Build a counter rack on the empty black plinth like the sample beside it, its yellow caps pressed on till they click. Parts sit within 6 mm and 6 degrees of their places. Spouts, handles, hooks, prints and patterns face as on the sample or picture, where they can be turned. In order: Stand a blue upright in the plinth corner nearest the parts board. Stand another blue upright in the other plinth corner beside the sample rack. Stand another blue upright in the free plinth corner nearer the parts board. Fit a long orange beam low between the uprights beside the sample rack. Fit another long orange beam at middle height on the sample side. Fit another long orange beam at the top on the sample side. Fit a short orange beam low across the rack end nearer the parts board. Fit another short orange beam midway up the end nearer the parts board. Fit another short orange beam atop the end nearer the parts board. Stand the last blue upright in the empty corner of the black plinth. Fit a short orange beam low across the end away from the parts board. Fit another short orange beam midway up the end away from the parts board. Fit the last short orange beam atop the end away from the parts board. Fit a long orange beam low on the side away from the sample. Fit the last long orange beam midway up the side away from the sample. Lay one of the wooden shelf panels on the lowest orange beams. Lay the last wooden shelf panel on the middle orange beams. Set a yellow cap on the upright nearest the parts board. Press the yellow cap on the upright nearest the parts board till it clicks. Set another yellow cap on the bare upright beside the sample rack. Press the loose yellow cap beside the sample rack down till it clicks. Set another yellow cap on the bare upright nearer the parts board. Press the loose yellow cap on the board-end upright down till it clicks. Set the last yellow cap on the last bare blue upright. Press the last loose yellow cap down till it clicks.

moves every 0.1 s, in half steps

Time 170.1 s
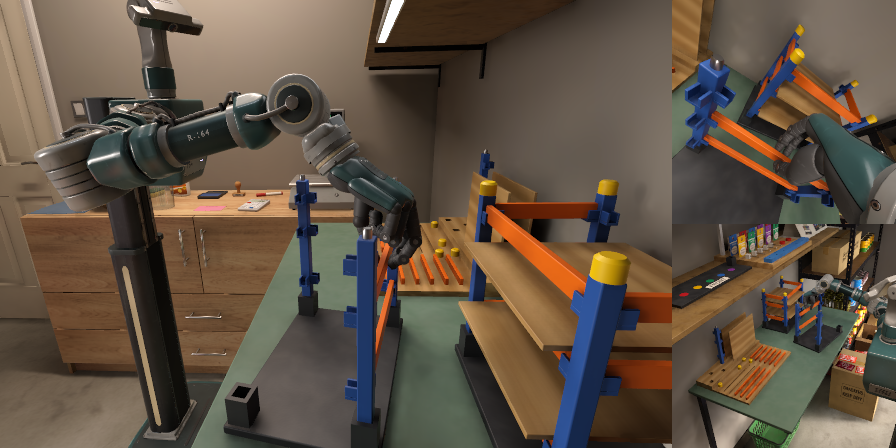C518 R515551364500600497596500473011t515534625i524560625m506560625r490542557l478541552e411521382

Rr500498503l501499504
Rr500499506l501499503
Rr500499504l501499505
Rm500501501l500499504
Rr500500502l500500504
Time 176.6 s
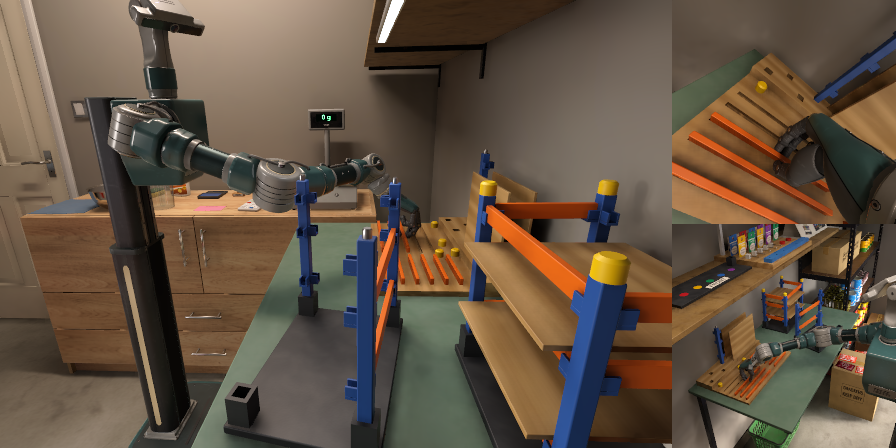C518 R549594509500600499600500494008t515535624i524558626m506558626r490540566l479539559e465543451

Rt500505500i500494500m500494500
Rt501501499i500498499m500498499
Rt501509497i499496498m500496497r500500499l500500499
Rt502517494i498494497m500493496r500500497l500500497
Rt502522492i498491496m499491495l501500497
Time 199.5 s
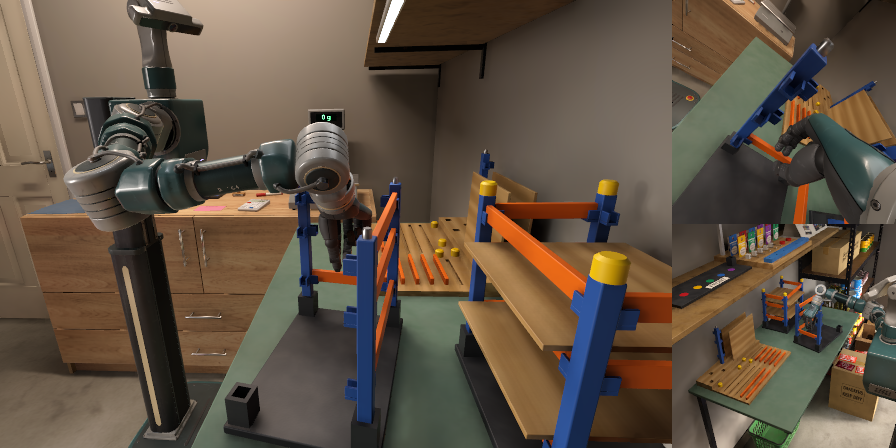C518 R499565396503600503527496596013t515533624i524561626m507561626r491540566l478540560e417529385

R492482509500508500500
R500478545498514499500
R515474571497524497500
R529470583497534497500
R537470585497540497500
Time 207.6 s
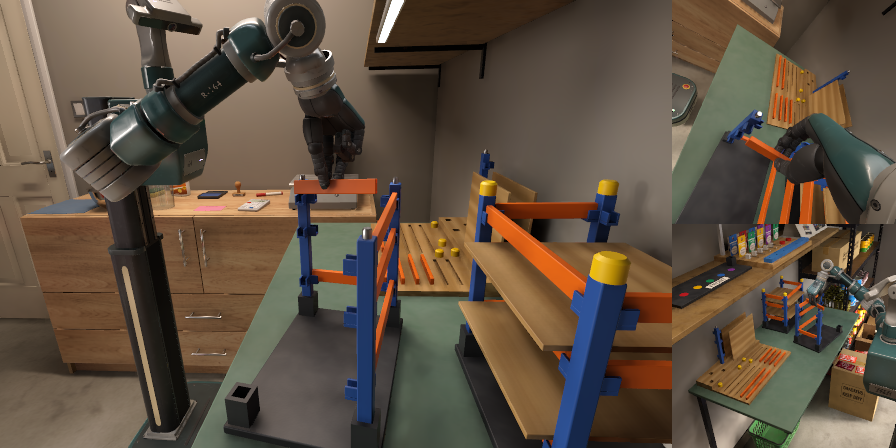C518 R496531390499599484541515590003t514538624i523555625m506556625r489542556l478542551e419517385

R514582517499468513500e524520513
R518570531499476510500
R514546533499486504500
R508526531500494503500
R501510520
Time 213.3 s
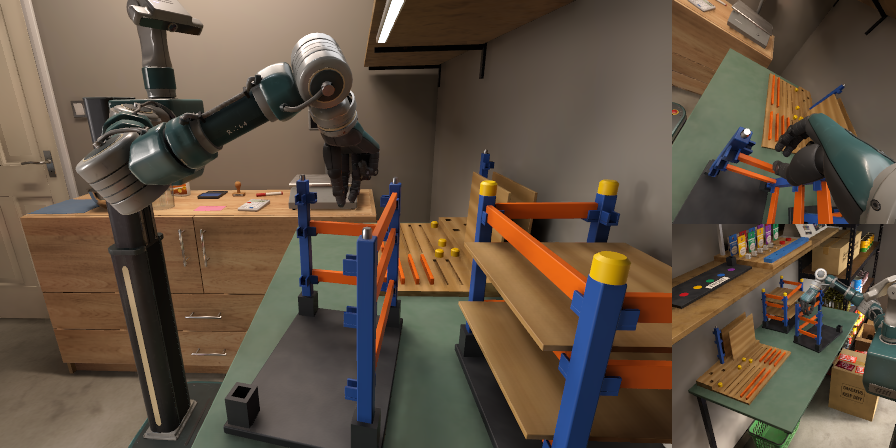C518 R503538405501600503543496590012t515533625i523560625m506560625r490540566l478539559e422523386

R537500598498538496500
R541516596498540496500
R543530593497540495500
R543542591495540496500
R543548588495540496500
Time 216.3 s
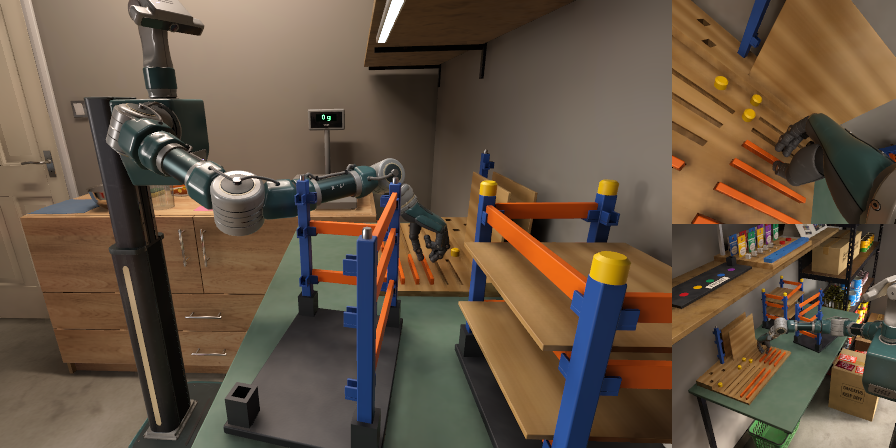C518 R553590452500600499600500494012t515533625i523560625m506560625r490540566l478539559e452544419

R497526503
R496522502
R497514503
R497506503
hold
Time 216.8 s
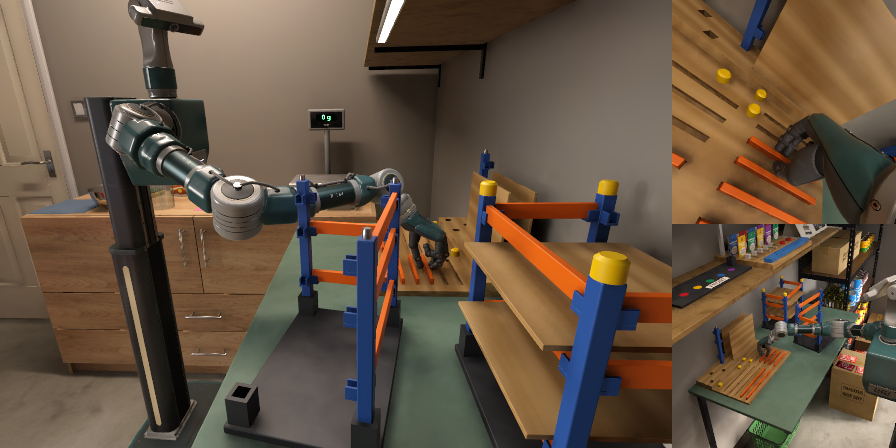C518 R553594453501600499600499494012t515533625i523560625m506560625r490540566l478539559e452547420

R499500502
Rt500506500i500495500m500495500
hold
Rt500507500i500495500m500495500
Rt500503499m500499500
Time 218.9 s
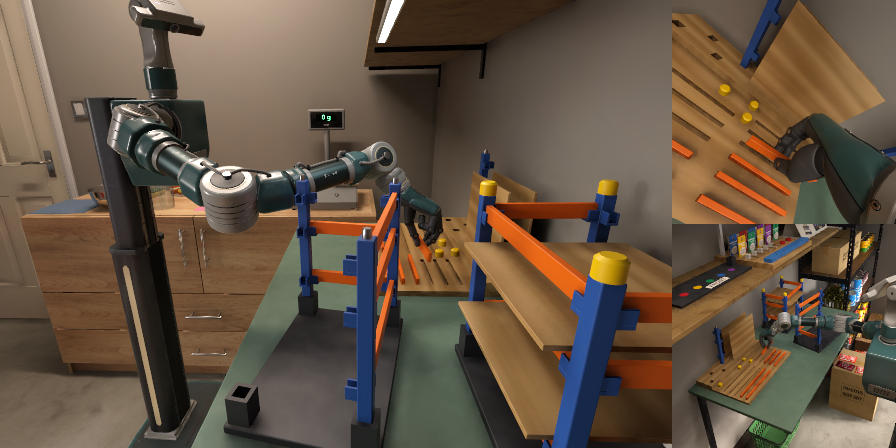C518 R547577452504600496600496501003t515538624i524556625m507556625r490542556l478541551e450541414

R430414487488474492500
R427414477490468494500
R430416465493464496500
R437416451497460500500
R446416440500460503500
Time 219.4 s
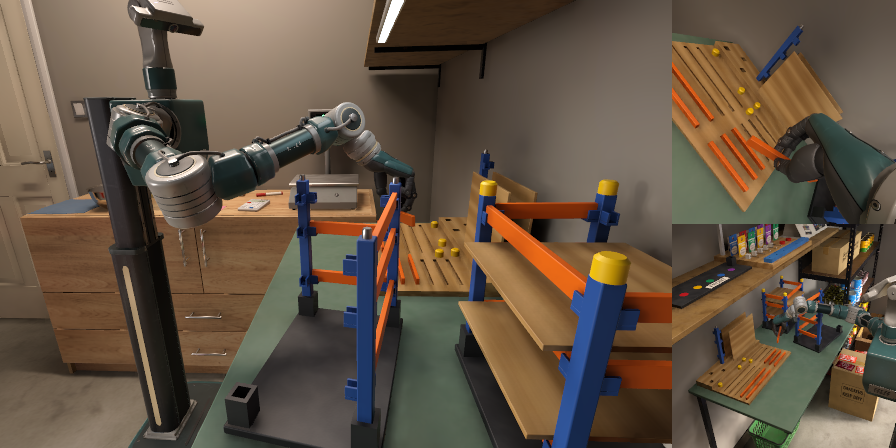C518 R531555442510599492595493531003t515538624i524556625m507556625r489543556l478541551e437533398

R453418432502458507500
R457420428502458510500
R458418426502460510500e477456478
R458418429502460510500
R454418431501462508500
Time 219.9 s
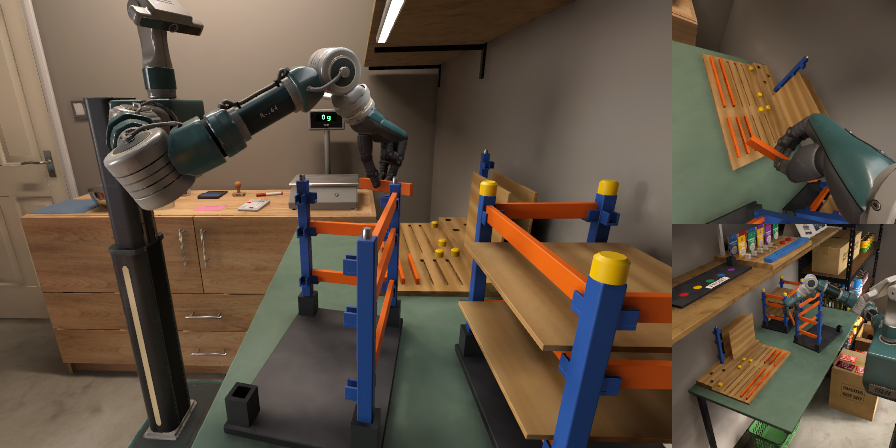C518 R519535424505600497578498563003t515538624i524556625m507556625r489543556l478541551e429522390

R454418434499462507500
R451428431498462506500
R450448430498460506500
R449478424499460504500
R451506423502458504500
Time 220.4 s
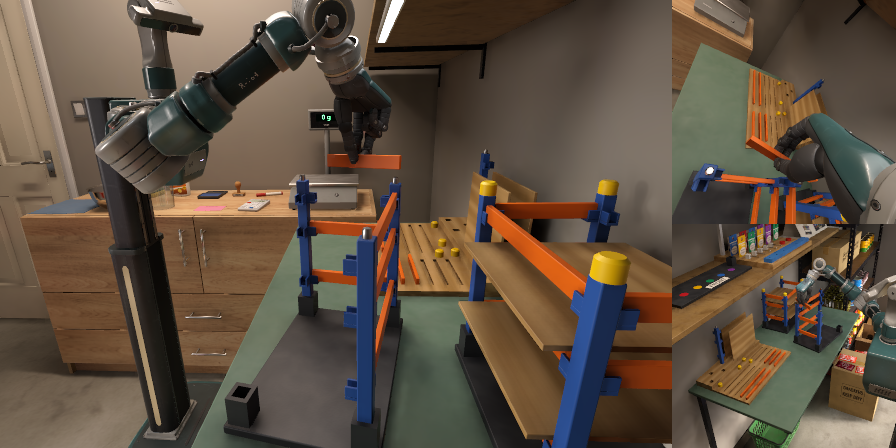C518 R507522405502600498551501586003t515538624i524556625m507556625r489543556l478541551e428516389

R454528428502460504500
R460538439499464504500
R472536462495470506500
R484526491489480506500
R495514515486490507500
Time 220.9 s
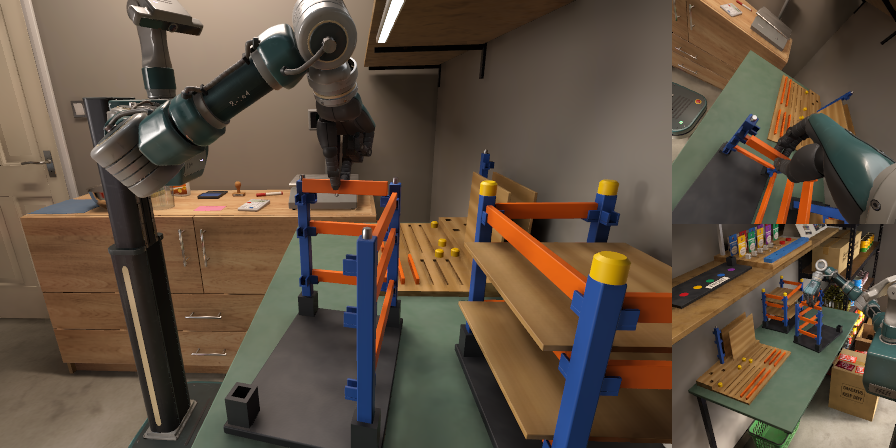C518 R499530394498600495527505596003t515538624i524556625m507556625r489543556l478541551e427517388

R500504521488496505500
R500498518493498502500
R499498510496500499500
hold
hold
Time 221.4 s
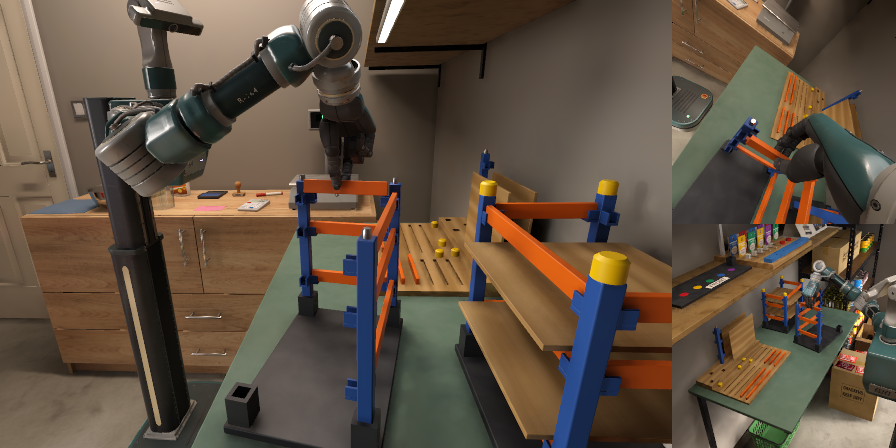C518 R500531396497599490526510596003t515538624i524556625m507556625r489543556l478541551e428517389

hold
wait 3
R499500510499500502500
R500500518
R502502525
R503502527502500501500
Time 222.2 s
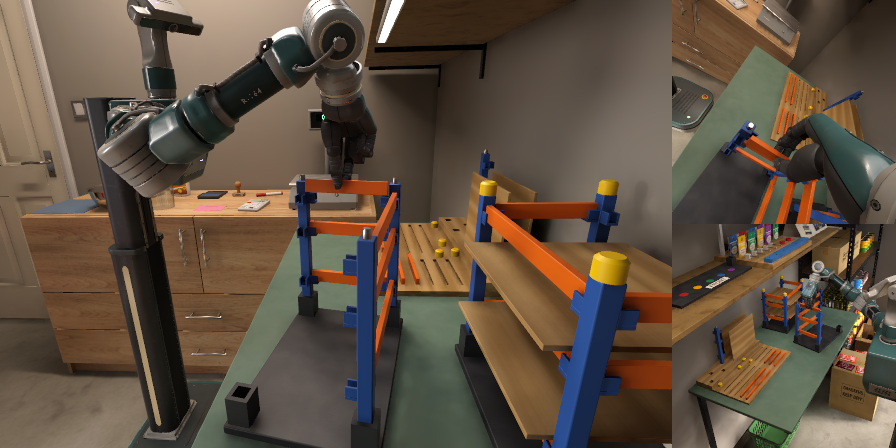C518 R500531399496599489526511596003t515538624i524556625m507556625r489543556l478541551e429517389

R503506521
R501508514
R499508513
R500506516
R498506509508500497500e491502495
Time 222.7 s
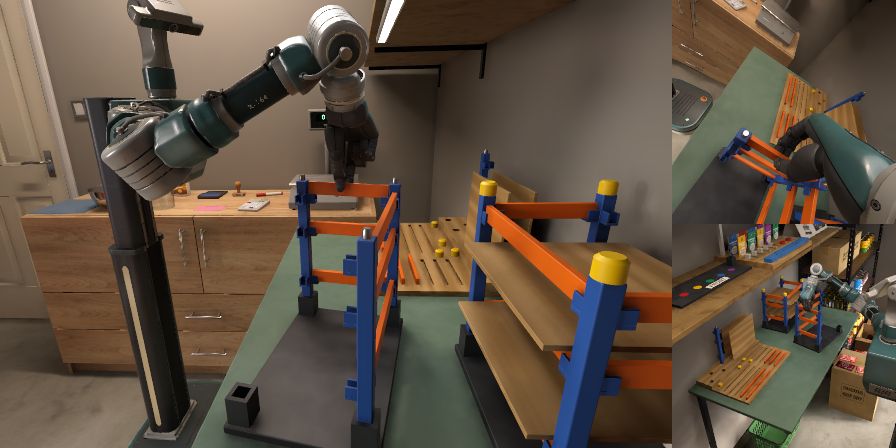C518 R501533403495599490526511596003t515538624i524556625m507556625r489543556l478541551e429519390

R497506500515500495500
R494508492518500494500
R495508493517500496500
R497504497511500496500
hold
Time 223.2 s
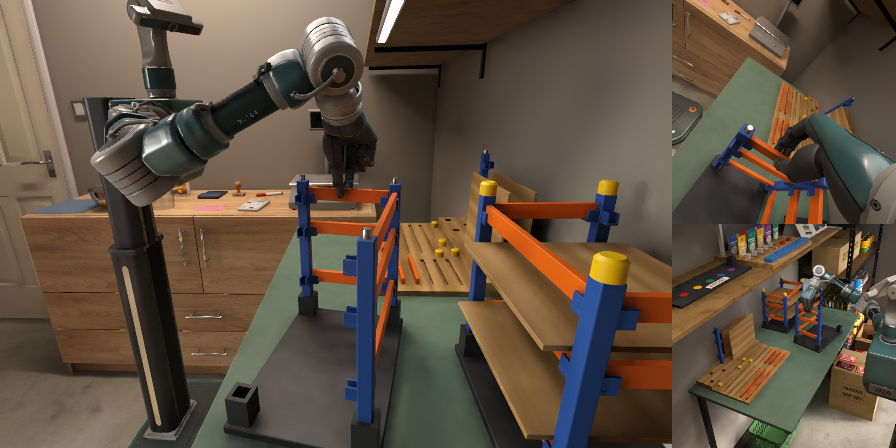C518 R501535402499600503526497596003t515538624i524556626m507556625r489543556l478541551e426520388

hold
hold
hold
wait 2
Rt501510497i499495498m499495498
Rt501500500i500499500m500499500
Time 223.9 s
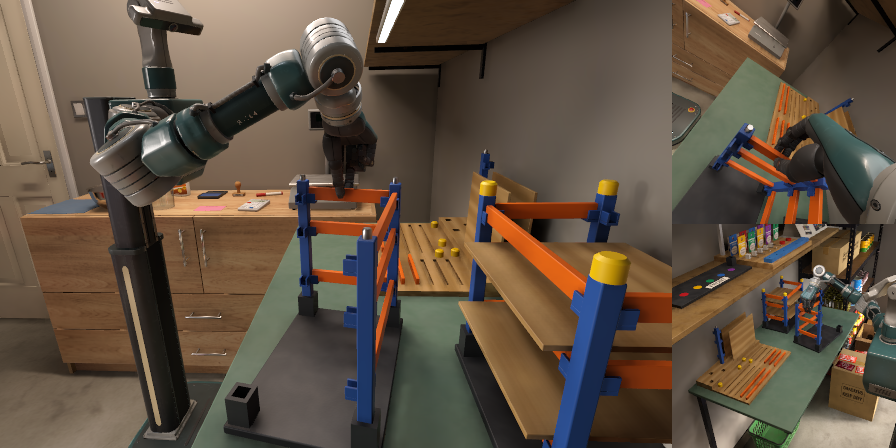C518 R501535402500600503526497596003t515538625i524556626m507556625r489543556l478541551e426520388

Rt500499500i500501500m500501500
R497500503t500499500i500502500m500502500
Rt500499500i500503500m500502500
Rt500498500i500503500m500503500
Rt500497500i500503500
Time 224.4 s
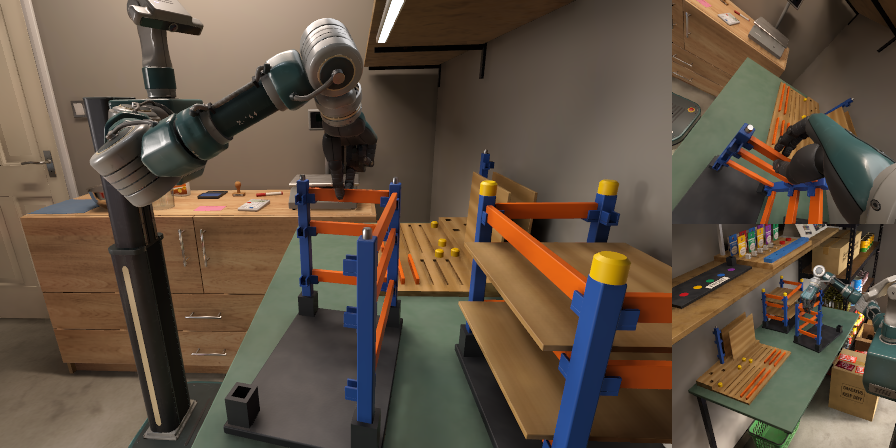C518 R501535402500600503526497596010t515534625i524560626m507559625r489543556l478541551e426520388

hold
Rr500499502l500499502
Rr500499504l500499503
R497494503r501497505l501498506
R497490503503500500500r500499506l501500504
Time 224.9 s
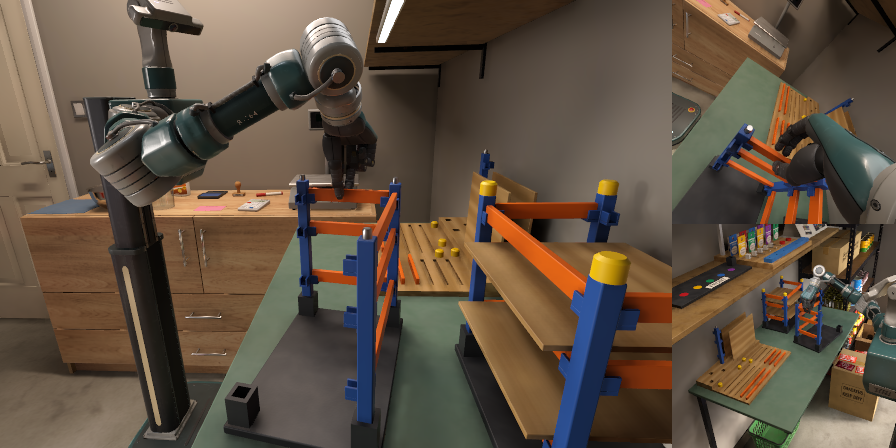C518 R501535402500600503526497596013t515533625i524561626m507560625r490541560l478540554e426520388

R497480503506500500500l500500502
R496472502507500498500r500501503l500500502
R496470502508500497500r500500502
R496478502507500498500r500500502
R497486503l501500501
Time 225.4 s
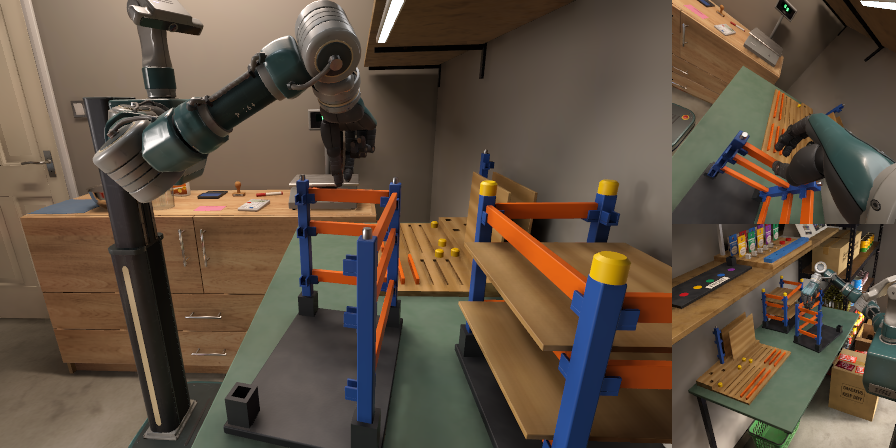C518 R501529402501600510526490596013t515533625i524561626m507560625r490540565l478540558e427519389

Rl501500501
hold
Rl500499501
hold
Rt500499500i500502501
Rt499490502i499513503m499494494
Rt499474502i496528502m498482476
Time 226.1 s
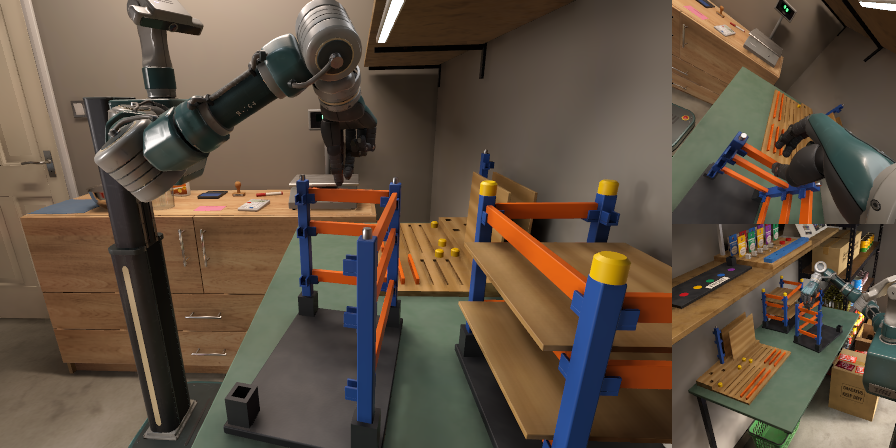C518 R501529402501600510526490596021t514527626i523570628m506556621r490540566l478539559e428519389

Rt500463499i493536498m499483460
Rt501466496i493530495m500491462
Rm501501475
Ri498506498m501502489
hold
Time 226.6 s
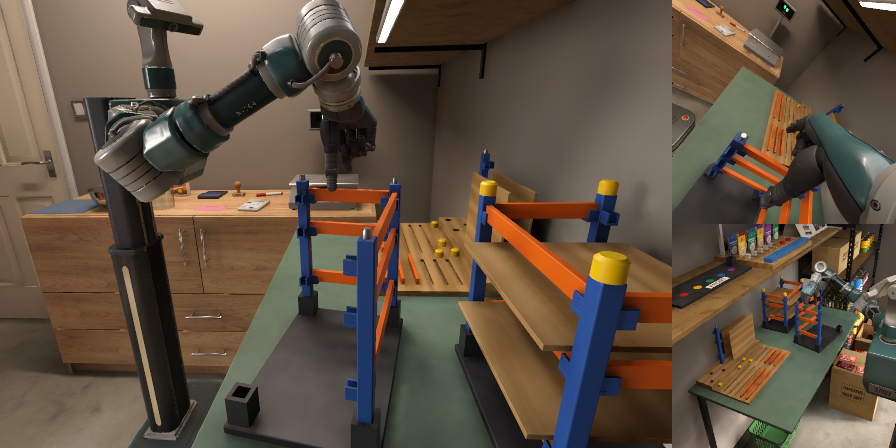C518 R501529402501600510526490596071t515488623i516606624m506544575r490540566l478539559e428519389

hold
hold
R490496499500504497500t500510501i500495501
R479492497498510496500t500516501i499490501
R460486491497520495500t500515501i500488501
R445480487495526493500t500513500i500487500
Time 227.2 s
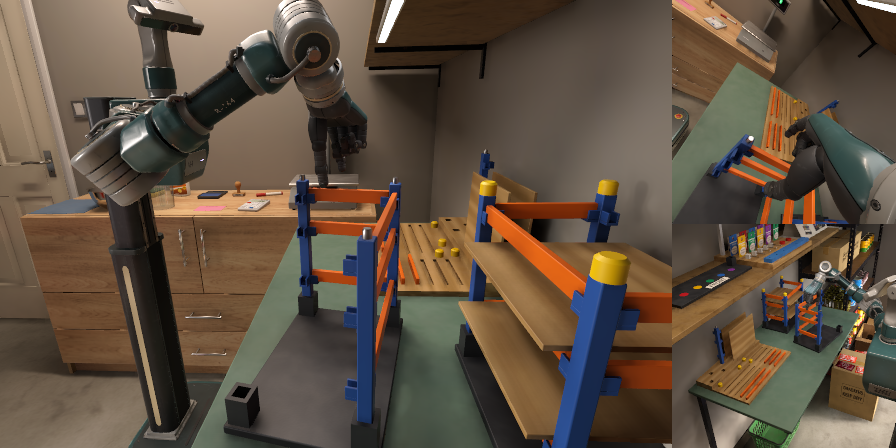C518 R496527401505600508535491593050t515504624i515593625m506544575r490540566l478539559e421519386

R431476482495534490500t500514500i500487500
R422476480494540489500t500514500i500487500
R418478479492542491500t500513500i500487500
R419480477489540491500t500510500i500488500
R422484477491540492500t500501500i500495500
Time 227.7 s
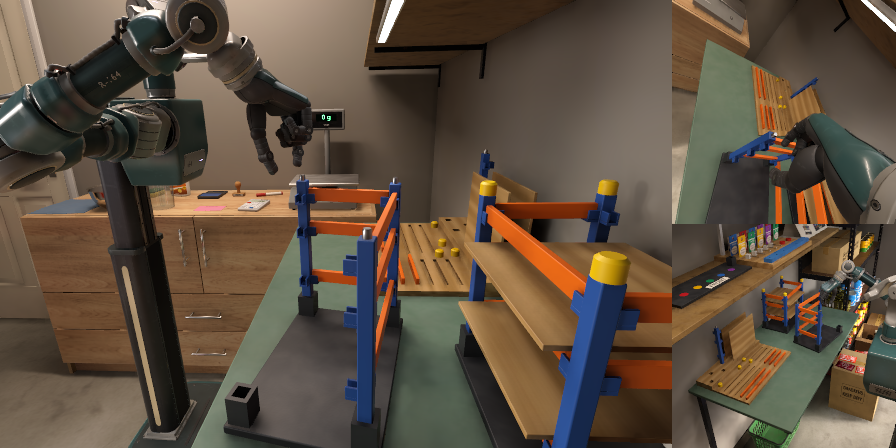C518 R477522394514599496565494576021t515522624i515573625m506544575r490540566l478539559e389512378

R422486477490542494500t500503499i500495499m500500499r500500499e365444512
R422488477490542494500t500499500i500498500m500500499r500499500
R423488476490540494500t500503500i500496500m499500500r500500501
R423490476488540495500t500503501m500500501r500500501
R422490477487542497500t500507499i500494499m500500499r500500499l501501499
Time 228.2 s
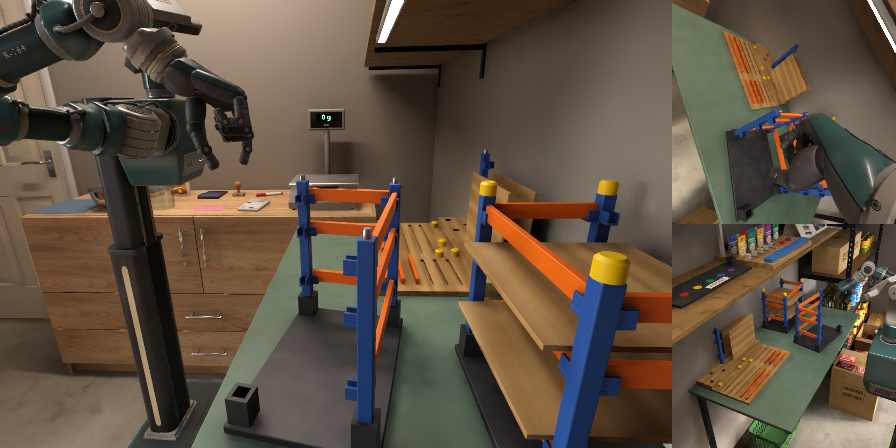C518 R457519386515597481588496548016t515525625i516569625m506543574r490540566l478539560e356499385

R425490477489542498500t500501500i500499500m500500501r500500499l501500500
R429490478489538498500t500505499i500496499m500500499
R439492482490532499500t501511497i501489497m500500497r500500498l500500498
R451492486492528501500t500502500i500499500m500501500r500500501l500501500
R468494491494520500500t499495501i499505501m500500502r500500501l500500501
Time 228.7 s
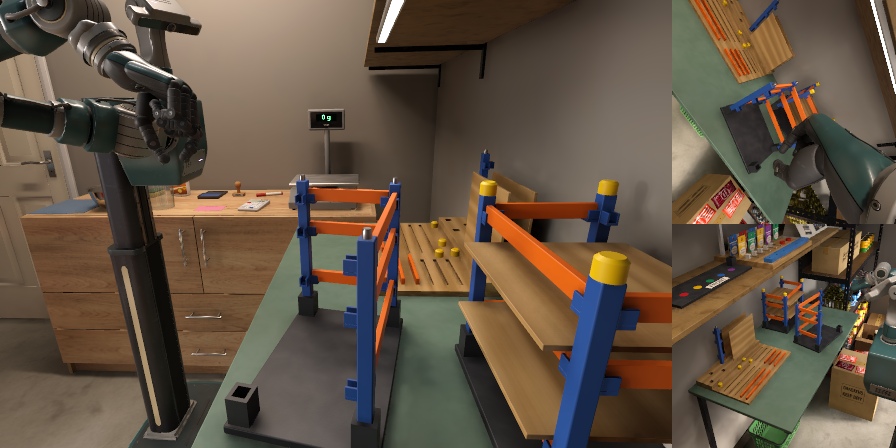C518 R441516381508595468598498519006t516532623i516562624m506544573r490540565l479539559e337493397

R481496494497512500500t499492502i499507502
hold
R499500502499502502500
hold
hold
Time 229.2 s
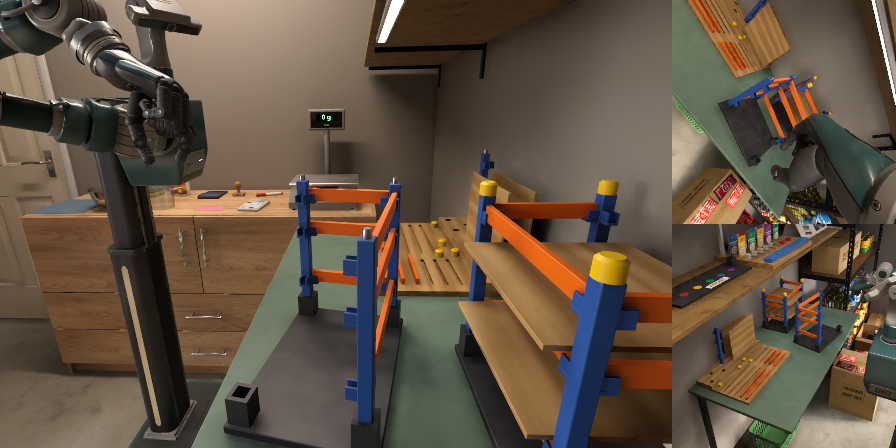C518 R439516380507594467599498515014t515526624i515567625m506543574r490540566l479539560e334492399

hold
hold
R503500503
R506500502
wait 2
R500500503
hold
B500500502
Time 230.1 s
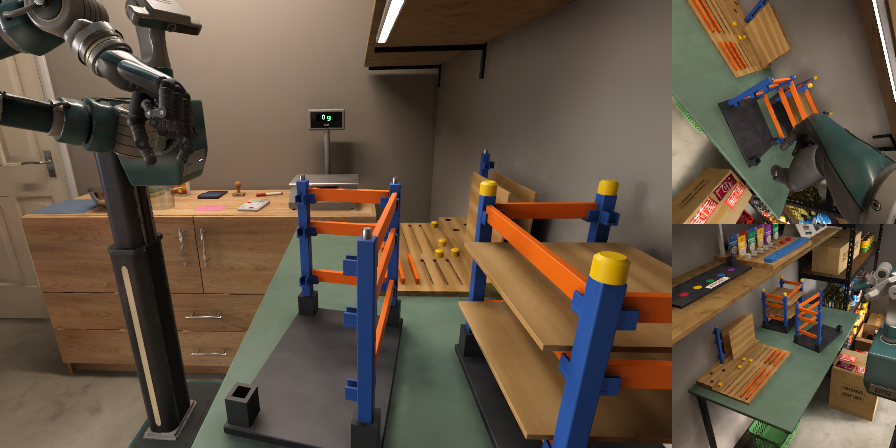C518 R439516380507594467599498516014t515526624i515567625m506543574r490540566l479539560e335492399

B501499509
B501498520
B502497531
B502496541
B503495550
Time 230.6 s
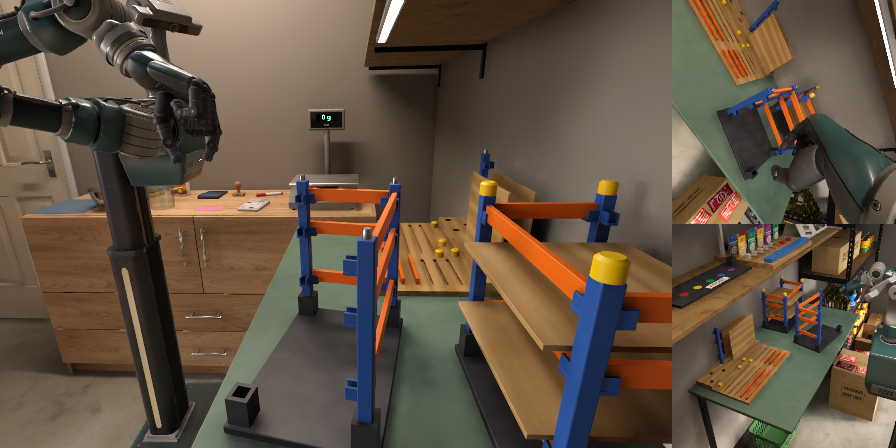C518 R449516384510594468597498523014t515526624i515567625m506543574r490540566l479539560e344492395

B503494559
B504493566
B504493572
B504492577
B504492581
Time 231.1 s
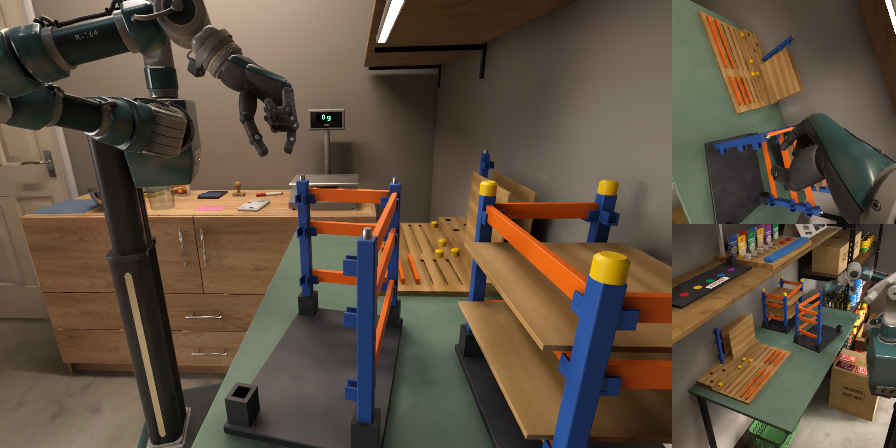C518 R475516400516594471590498543014t515526624i515567625m506543574r490540566l479539560e373492387

B505492583
B505492584
B505492584
B505492583
B505492579
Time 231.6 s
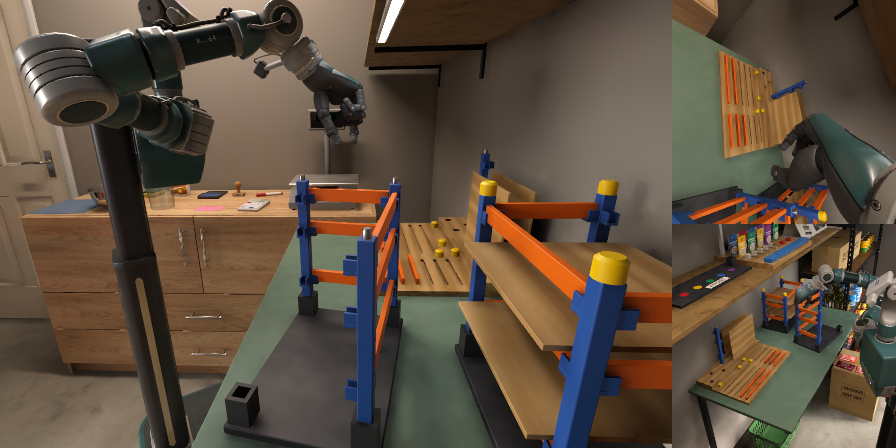C518 R507516434525594477571498570014t515526624i515567625m506543574r490540566l479539560e411492388

B504493575
B504493569
B504494563
B503494555
B502496546
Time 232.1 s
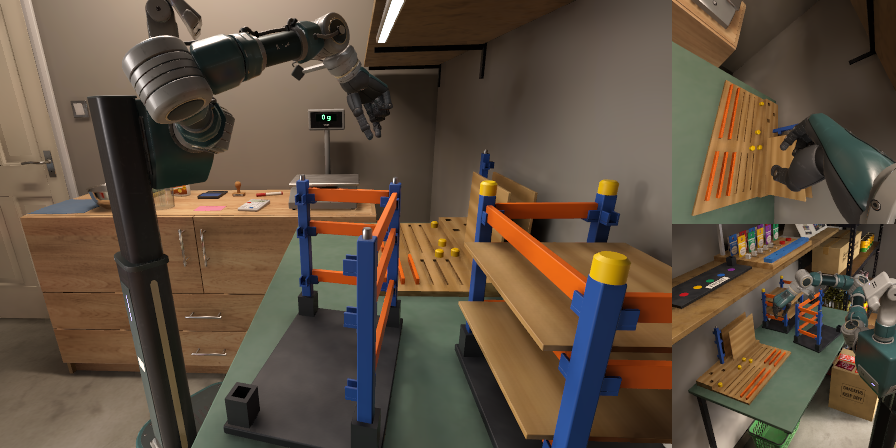C518 R522516465529594484552498585014t515526624i515567625m506543574r490540566l479539560e440492397

B502497536
B502498526
B501498516
hold
hold
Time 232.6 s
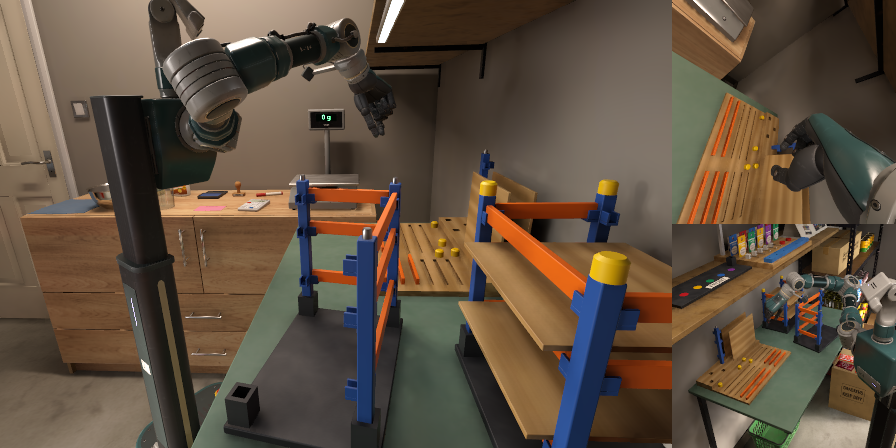C518 R526516477531594486544499590014t515526624i515567625m506543574r490540566l479539560e449492402

hold
hold
hold
R506504502498504499500
R516510503500510497500
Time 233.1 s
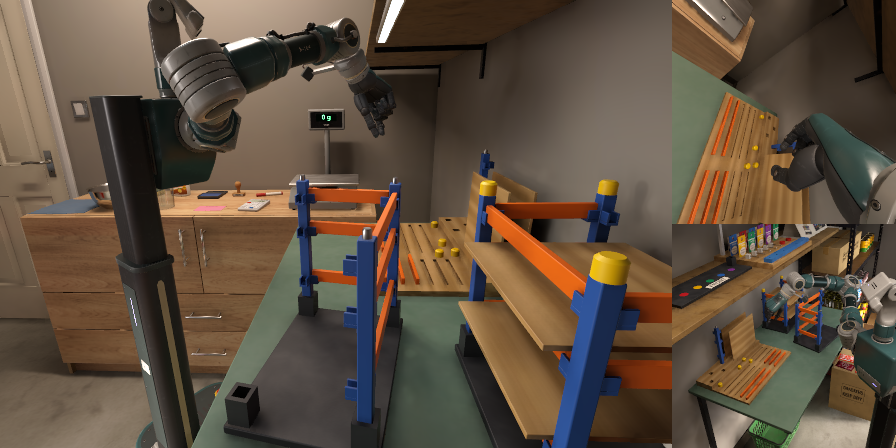C518 R526516476531594486546498589014t515526624i515567625m506543574r490540566l479539560e449491402

R540518511499518492500
R565524522499526489500
R586528532496534486500
R598526540495540485500
R604522545495542485500
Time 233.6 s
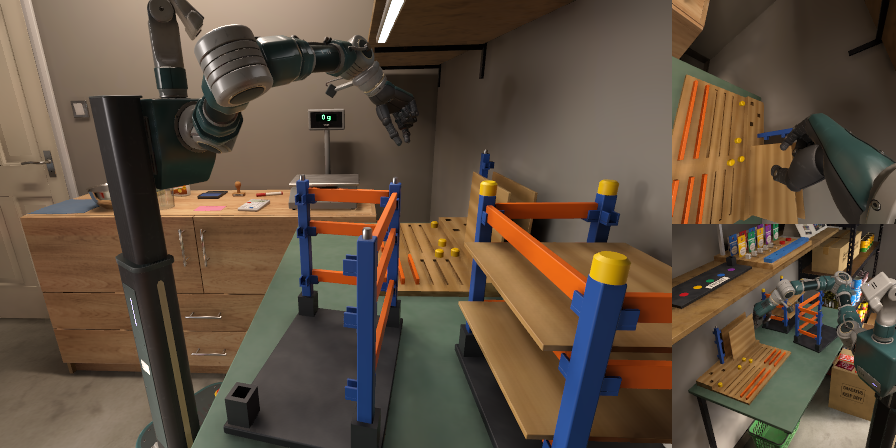C518 R543522481535591475566495575014t515526624i515567625m506543574r490540566l479539560e462486409

R605516546493542486500
R595508540492538488500
R579502534491534489500
R568496525492530491500e603624576
R558496516494526495500e594668590
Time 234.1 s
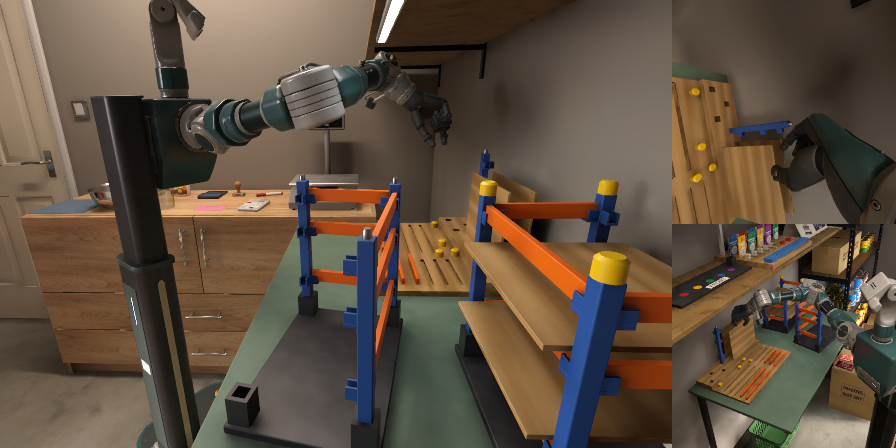C518 R567524490532585458586493551014t515526624i515567625m506543574r490540566l479539560e491502427

R547496509494524498500e575654602
R539494510493524499500e554606603
R538490514492522501500
R552488519489530501500
R571486519487538502500
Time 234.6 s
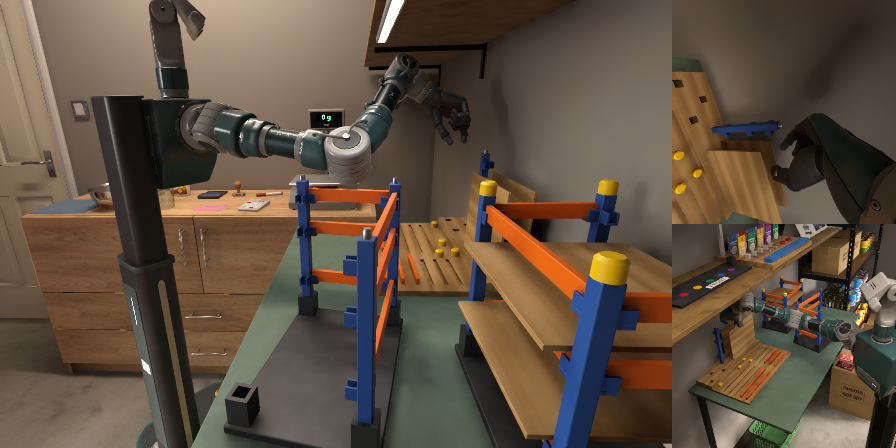C518 R579524492520583448595497531014t515526624i515567625m506543574r490540566l479539560e506528453

R578488523487542502500
R577492522486540501500
R565504517487536502500
R552514511490528502500
R530520505493518499500
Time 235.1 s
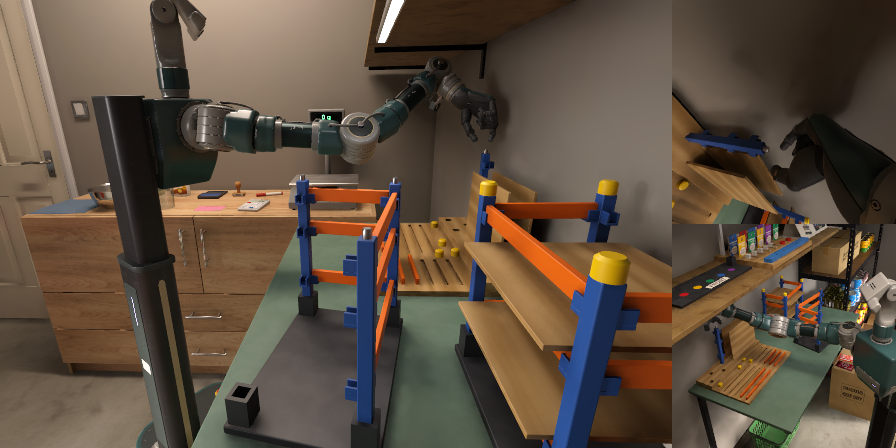C518 R597525497497577437600503499014t515526624i515567625m506543574r490540566l479539560e512520485

R513520501
R503514497498502499500
hold
hold
hold
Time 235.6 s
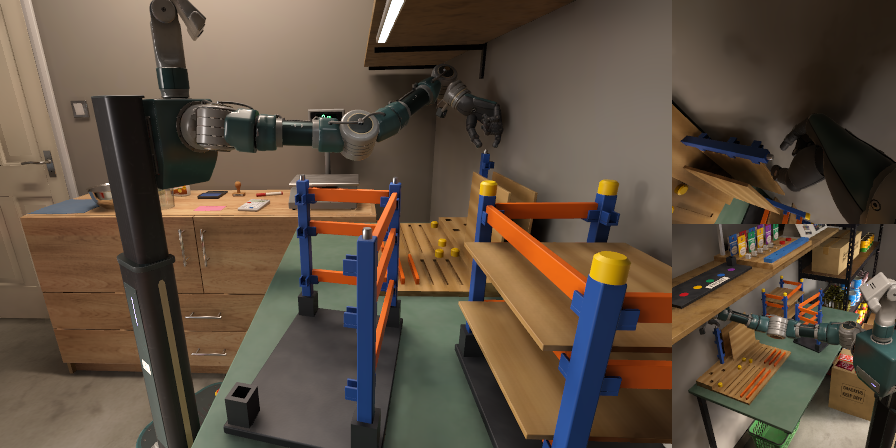C518 R599528497495576435600502495014t515526624i515567625m506543574r490540566l479539560e511520488

hold
hold
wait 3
R493496496
hold
hold
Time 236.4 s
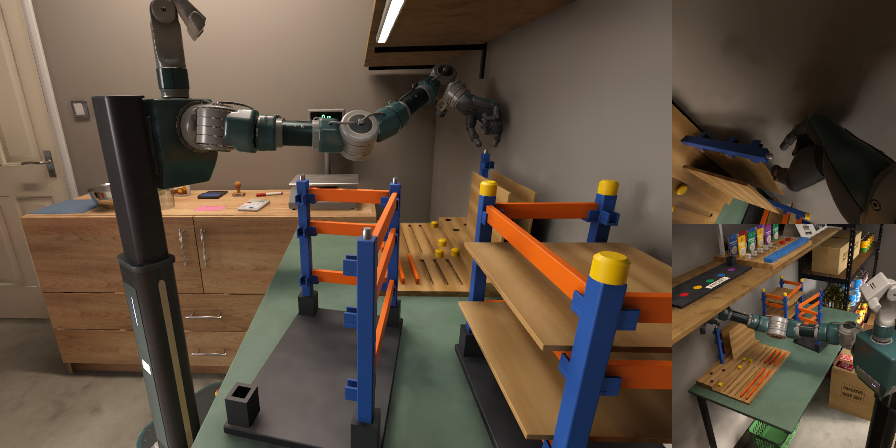C518 R598528496495576435600502495014t515526624i515567625m506543574r490540566l479539560e511520487

hold
R493508499
R493518496
R491530495501500498500
R493532496
R494530498
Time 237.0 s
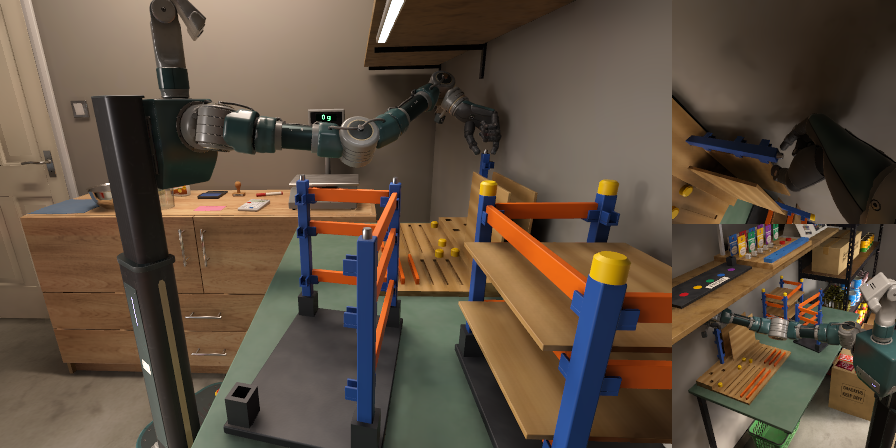C518 R598533496496576436600501495014t515526624i515567625m506543574r490540566l479539560e511524484

R496520499
R496510499
hold
hold
Rt500504500i500498500
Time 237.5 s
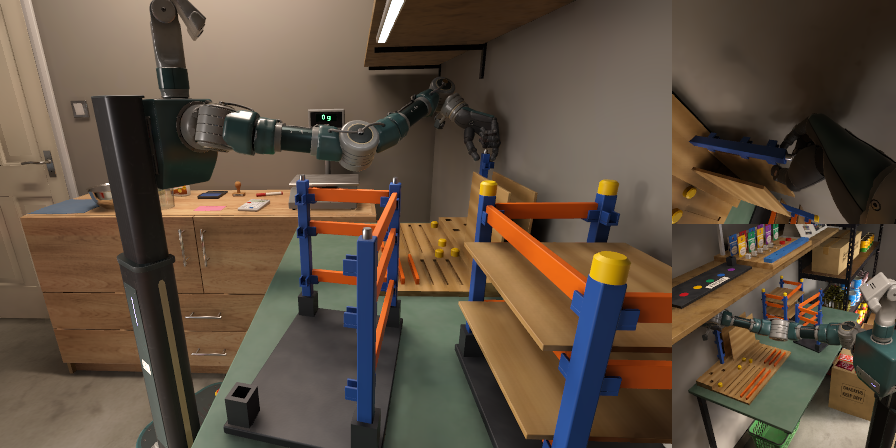C518 R598536496496576436600501495014t515526624i515567625m506543574r490540566l479539560e511526484

Rt500507500i500496500
Ri500496500
Rt500505500i500495500
Rt500505500i500495500
Rt500501500i500499500
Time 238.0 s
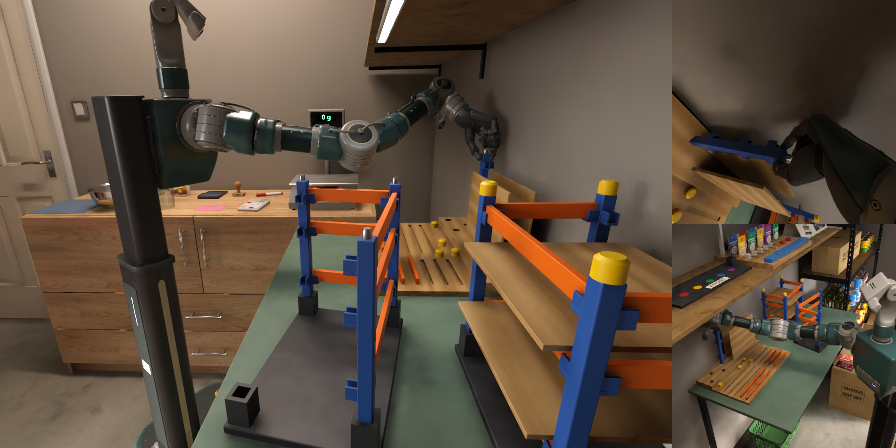C518 R598536496496576436600501495005t515533625i515563626m506543574r490540566l479539560e511526484

Rt501513495i502487495m500500498r500500498l500500499
Rt503526489i505475489m500500497r500500497l501500497
Rt504534484i506468484m500500497r500500497
Rm500500497r500500497l501501497
Rm500500497r500500497l501500497
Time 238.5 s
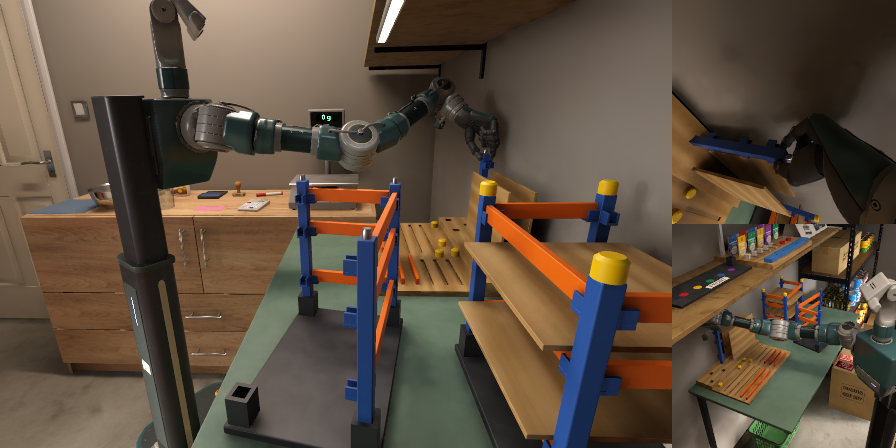C518 R598537496496576436600501495002t514535624i517561625m506543570r490540562l479539556e511526484

Rt505532484m500500497r500500497l500500498
Rt507532484m500500497r500500497l500500498
hold
Rm500500497r500501497l500501498
hold
R494496500m500500497l500501498
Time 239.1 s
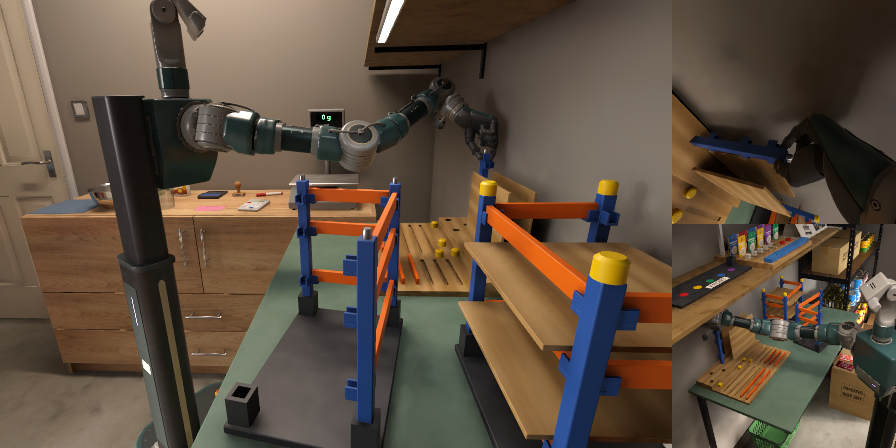C518 R598537496496576436600501495002t514535624i517561625m506544565r490540558l479540552e511526484

hold
Rm500501498r500501499l500501499
R496496499
hold
R496490499t507532485r499501499
R496480499
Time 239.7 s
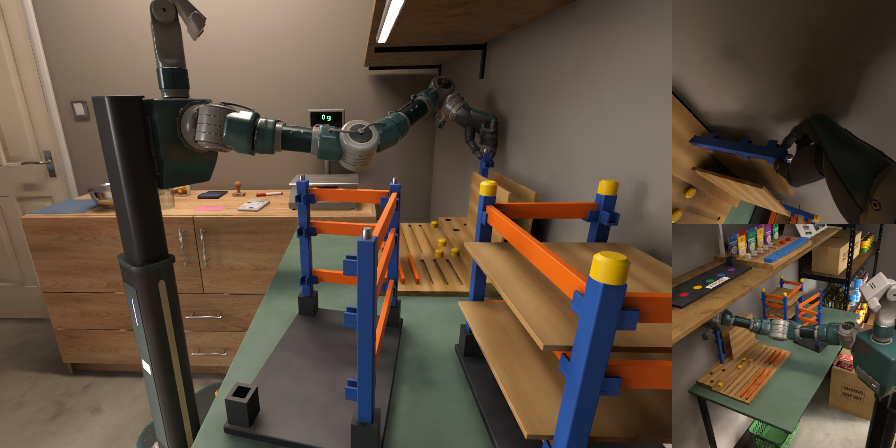C518 R598536496496576436600501495003t514535624i517561625m506545563r490542556l478541551e511526484

R494462500
R494444500
R489438501498498499500
R479450500498490499500
R466468500500482500500
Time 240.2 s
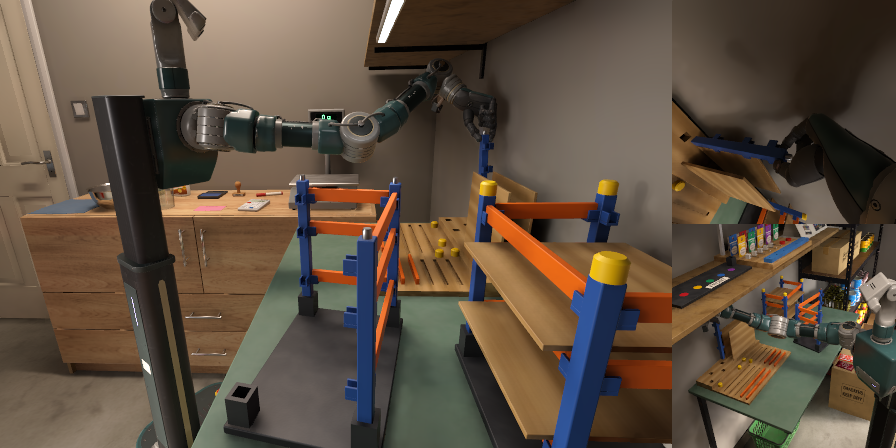C518 R596524496499576435600501500003t515535624i517561625m506545563r490542556l478541551e512521485

R454482498502474501500
R443492498502468501500
R438498499502464501500
R435502502502462501500
R433506500503460503500t507532484i505470485r500501500
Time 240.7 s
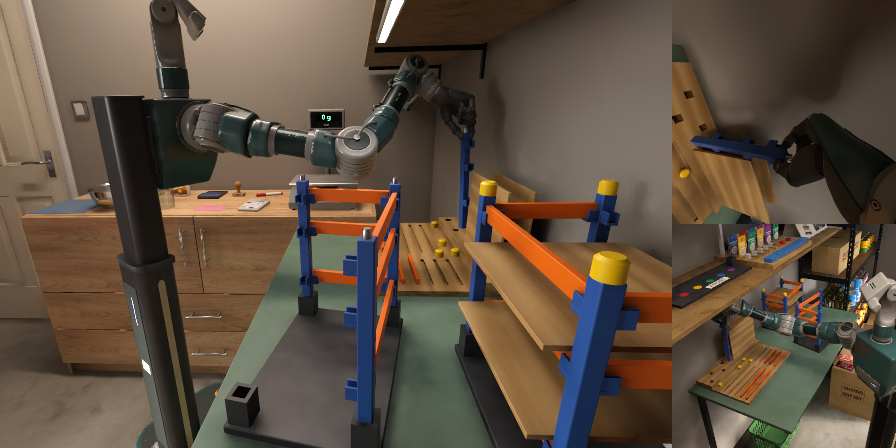C518 R583523496518577439595501530003t515535624i517561625m506545563r490542556l478541551e509528466

R431508501502460504500
R429506499502460504500
R426500500502460504500
R423496497502460504500
R425492495502464504500e459452406
